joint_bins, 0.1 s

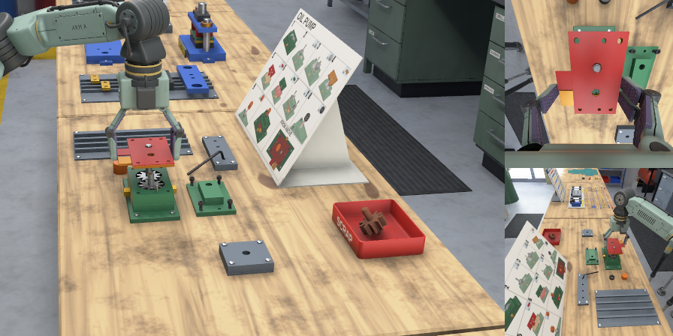R joints -61 109 68 108 -116 -104 42, 646 17 106, 0 0 -100, 100 -10 0, 97. Torso joints 560. Base. Camera 388 -1304 668, 31 86 -40, 95 -32 4

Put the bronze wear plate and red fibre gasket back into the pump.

128 127 128 129 128 129 128 185 128 128 128 128
